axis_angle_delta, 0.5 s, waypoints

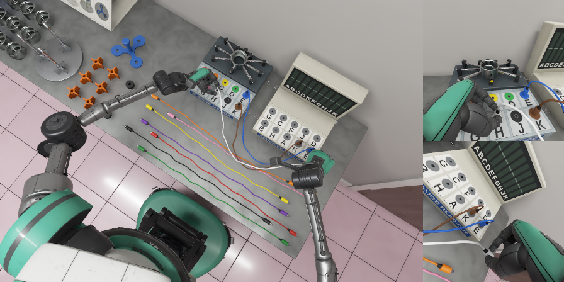R 550 -282 944, -8 -33 -94, 99 3 -10, 0, tips 15 36 124, 16 58 125, 7 45 63, -10 43 56, -22 42 51. L 632 153 902, 9 -65 -76, -99 -12 -1, 2, tips 14 -35 124, 16 -58 126, 7 -45 63, -10 -43 56, -22 -41 51. Base. Camera 275 -58 1877, 18 12 -98, 54 -84 0

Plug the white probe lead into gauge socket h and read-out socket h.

right position: -1.3 -3.2 -6.7; rotation: -0.99 -0.16 -0.01 21.7; gripper: 0.0; thumb: 0.1 1.0 -0.3; index: 0.1 -0.9 -0.3; middle: 0.0 0.0 0.0; ring: 0.0 0.0 0.0; little: 0.0 0.0 0.0
left position: 0.0 0.0 -0.2; rotation: 0.61 0.79 -0.05 0.1; gripper: 0.0; thumb: 0.1 -1.2 -0.4; index: 0.2 1.1 -0.4; middle: 0.0 0.0 0.0; ring: 0.0 0.0 0.0; little: 0.0 0.0 0.0
base: 0.0 0.0 0.0
